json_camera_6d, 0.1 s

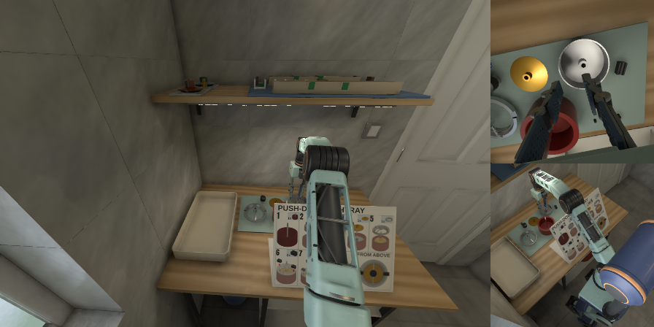R 270 158 873, 1 86 51, 100 -1 0, 36. Base. Camera 687, 0 -85 -52
{"arm": {"position": [0.270, 0.158, 0.873], "rotation": [-0.004, -0.507, 0.862, 1.000, -0.007, 0.000], "gripper": 0.036}, "base": [0.000, 0.000, 0.000]}

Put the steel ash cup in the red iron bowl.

{"arm": {"position": [0.294, 0.164, 0.889], "rotation": [0.004, -0.516, 0.856, 1.000, -0.002, -0.006], "gripper": 0.036}, "base": [0.000, 0.000, 0.000]}
